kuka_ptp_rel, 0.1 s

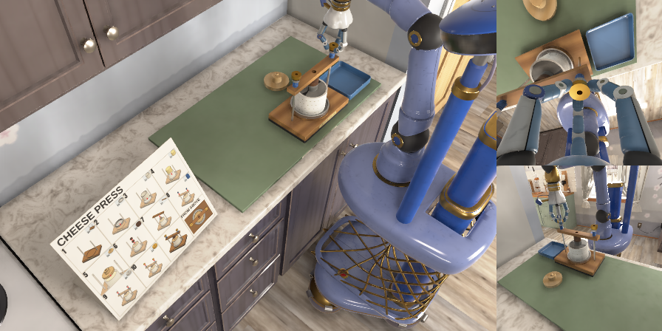R joints 17 4 3 91 0 85 126, 434 -96 259, 0 0 -100, -77 -64 0, 25, tips 0 -21 147, 18 13 146, -18 8 146. Torso joints 506. Base. Camera -229 1039 1231, 43 -45 -78, -74 -68 -1

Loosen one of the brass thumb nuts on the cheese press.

PTP_REL {A1 0.13, A2 -0.02, A3 0.17, A4 0.03, A5 -0.16, A6 -0.16, A7 -5.66}
GRIP(10.5)
